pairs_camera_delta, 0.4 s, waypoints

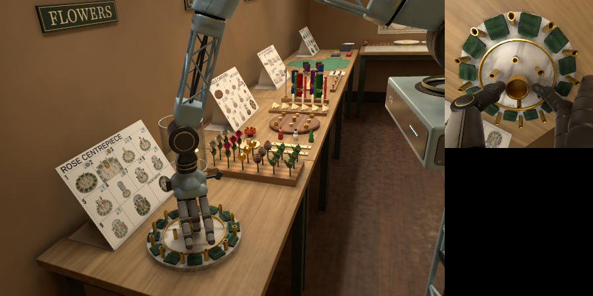R -87 219 1048, 7 91 41, 23 39 -89, 53, tips 0 -39 176, 30 122 159, 0 37 178, -30 125 157. Camera 692, -7 -91 -41

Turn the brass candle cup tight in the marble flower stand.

position x=-2 y=-1 z=+3 rotation rx=-3.6 ry=-46.2 rz=-20.9 grip=+1 thumb thumb_x=+0 thumb_y=+0 thumb_z=+0 index index_x=+0 index_y=+3 index_z=-3 middle middle_x=+0 middle_y=-1 middle_z=+0 ring ring_x=+0 ring_y=+0 ring_z=+0
